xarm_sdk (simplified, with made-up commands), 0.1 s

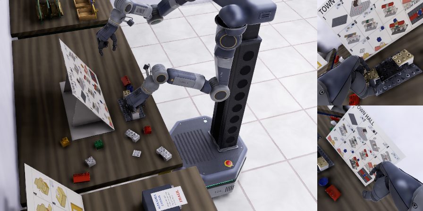R 524 -161 184, 0 0 -100, 94 35 0, 35, tips 15 12 124, 15 81 126, 6 44 75, -9 40 66, -21 39 59. L 470 141 48, -1 -7 -100, -100 -4 1, 16, tips 17 -25 107, 17 -67 108, 6 -45 63, -11 -43 56, -22 -42 51. Base. Camera 732 1346 1243, -22 -69 -69, -96 29 1
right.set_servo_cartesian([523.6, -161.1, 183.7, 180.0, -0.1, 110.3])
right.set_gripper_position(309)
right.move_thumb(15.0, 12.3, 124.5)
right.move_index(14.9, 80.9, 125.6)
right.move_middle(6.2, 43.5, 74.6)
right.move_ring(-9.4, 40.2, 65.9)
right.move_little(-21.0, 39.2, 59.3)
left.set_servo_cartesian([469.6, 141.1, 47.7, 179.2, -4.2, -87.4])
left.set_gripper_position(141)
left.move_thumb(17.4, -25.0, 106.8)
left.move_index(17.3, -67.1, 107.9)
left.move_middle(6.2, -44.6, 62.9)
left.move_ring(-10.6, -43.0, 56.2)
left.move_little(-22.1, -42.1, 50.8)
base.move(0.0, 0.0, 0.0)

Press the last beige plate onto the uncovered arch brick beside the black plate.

right.set_servo_cartesian([523.6, -161.2, 183.7, 180.0, -0.1, 110.4])
right.set_gripper_position(311)
right.move_thumb(15.0, 11.7, 124.5)
right.move_index(15.0, 81.1, 125.6)
right.move_middle(5.7, 43.5, 74.3)
right.move_ring(-9.4, 40.2, 66.0)
right.move_little(-21.6, 39.3, 58.7)
left.set_servo_cartesian([470.1, 140.9, 44.9, 179.2, -4.2, -87.4])
left.set_gripper_position(6)
left.move_thumb(15.4, -28.0, 105.8)
left.move_index(18.2, -61.3, 105.5)
left.move_middle(6.2, -44.7, 62.9)
left.move_ring(-10.8, -43.3, 56.1)
left.move_little(-21.8, -42.1, 50.8)
base.move(0.0, 0.2, 0.0)
